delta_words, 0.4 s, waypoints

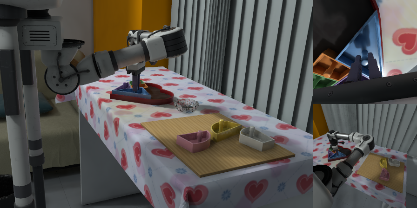R -73 402 1454, 0 100 1, -28 1 -96, 15. Base. Camera 456, 1 31 95, 100 -4 0

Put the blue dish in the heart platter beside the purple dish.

R down 3 tipnear 1 open 23 B500501500
